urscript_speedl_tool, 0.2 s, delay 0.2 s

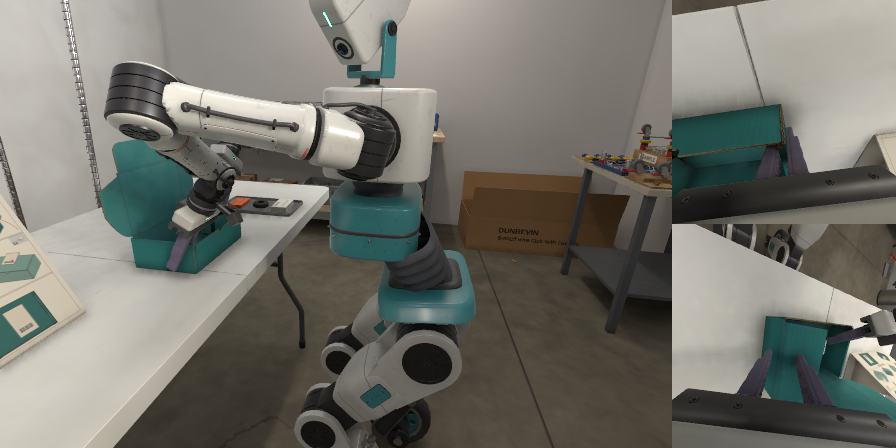R -341 324 1058, -11 84 -53, -17 -55 -82, 44. L -375 393 818, -49 87 10, -20 0 -98, 9. Base. Camera 1157, 1 33 94, 100 -2 0

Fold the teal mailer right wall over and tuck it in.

speedl(in_tool([0.011, -0.028, 0.076, 0.45, -0.40, -0.03]), a=5) # right
rq_move(160) # right
speedl(in_tool([0.000, 0.000, 0.000, 0.00, 0.00, 0.00]), a=5) # left
rq_move(245) # left
set_base([0.000, 0.000, 0.00])
